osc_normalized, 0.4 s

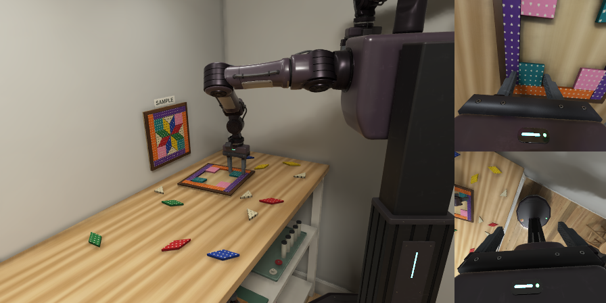R 307 27 471, 0 0 -100, 0 -100 0, 110. L 357 487 27, 0 0 -100, 39 92 0, 53. Base. Camera -807 433 528, 94 8 -33, 7 -100 -4

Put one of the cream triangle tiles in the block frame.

[0.002, 0.000, 0.000, 0.000, 0.000, 0.000, -1.00, -0.130, -0.031, 0.061, -0.004, 0.003, -0.027, 0.20, 0.000, 0.000, 0.000]
